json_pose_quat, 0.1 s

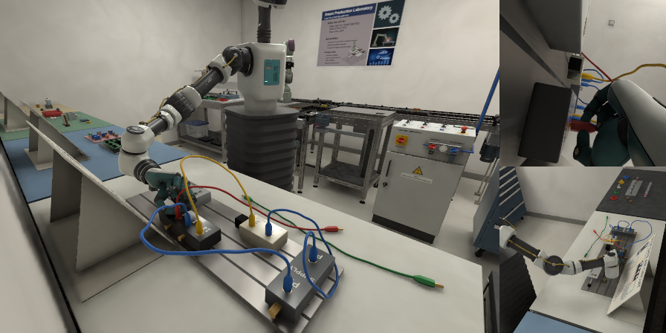R 532 -566 63, 87 -16 -47, 26 95 16, 0, tips 15 35 107, 18 56 108, 7 45 63, -11 43 56, -22 42 51. Base. Camera 1034 -638 385, -81 44 -38, 47 88 0
{"arm": {"position": [0.532, -0.566, 0.063], "rotation": [0.517, 0.155, 0.842, 0.001], "gripper": 0.000, "thumb": [0.015, 0.035, 0.107], "index": [0.018, 0.056, 0.108], "middle": [0.007, 0.045, 0.063], "ring": [-0.011, 0.043, 0.056], "little": [-0.022, 0.042, 0.051]}, "base": [0.000, 0.000, 0.000]}

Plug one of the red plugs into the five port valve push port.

{"arm": {"position": [0.530, -0.564, 0.048], "rotation": [0.515, 0.179, 0.838, 0.011], "thumb": [0.022, 0.062, 0.087], "index": [0.024, 0.031, 0.089]}}
